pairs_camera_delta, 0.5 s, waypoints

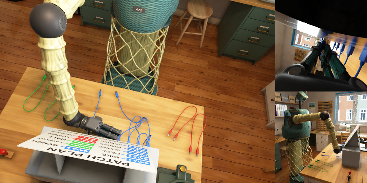R -102 209 1020, 93 36 -7, -12 48 87, 11. Base. Camera 1146, 12 -49 -86

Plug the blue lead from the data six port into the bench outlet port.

position x=-2 y=+12 z=-7 rotation rx=-0.2 ry=+0.1 rz=+0.1 grip=-5
